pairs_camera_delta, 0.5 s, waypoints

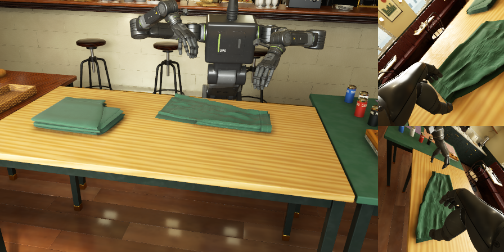R -7 -335 1527, 0 90 43, 75 28 -60, 70, tips 15 4 124, 21 89 125, 4 90 125, -12 89 122, -28 90 109. L 308 -176 1420, -10 95 31, 57 -20 80, 70, tips 15 -5 125, 21 -89 125, 4 -90 126, -13 -90 122, -27 -88 109. Base. Camera 1339, 2 -91 -42

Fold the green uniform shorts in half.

R: position x=+0 y=+0 z=-1 rotation rx=-0.5 ry=-1.7 rz=+0.8 grip=+1 thumb thumb_x=+0 thumb_y=+0 thumb_z=+0 index index_x=+0 index_y=+0 index_z=+0 middle middle_x=+0 middle_y=+0 middle_z=+0 ring ring_x=+0 ring_y=+0 ring_z=+0 little little_x=+0 little_y=+2 little_z=+0 | L: position x=+0 y=+0 z=+1 rotation rx=+0.1 ry=-0.1 rz=-0.1 grip=+1 thumb thumb_x=+0 thumb_y=+0 thumb_z=+0 index index_x=+0 index_y=+0 index_z=+0 middle middle_x=+0 middle_y=-1 middle_z=+0 ring ring_x=+0 ring_y=+0 ring_z=+0 little little_x=-1 little_y=-4 little_z=-1 | base forward=+0 left=+0 turn_left=+0.0
